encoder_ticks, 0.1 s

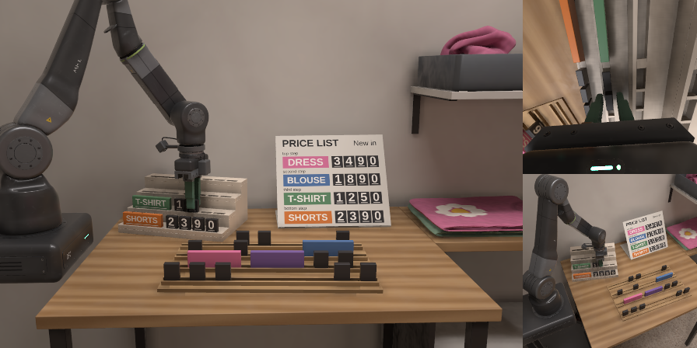R joints -31 36 107 0 36 -130, 426 146 878, 0 0 -100, 31 95 0, 24. Torso joints 465. Base. Camera 572 -1167 1225, 2 98 -20, 100 -3 -1
1692,2461,3269,2048,2462,564,24,465,0,0,2048

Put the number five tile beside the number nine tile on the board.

1692,2437,3266,2048,2489,564,24,465,0,0,2048
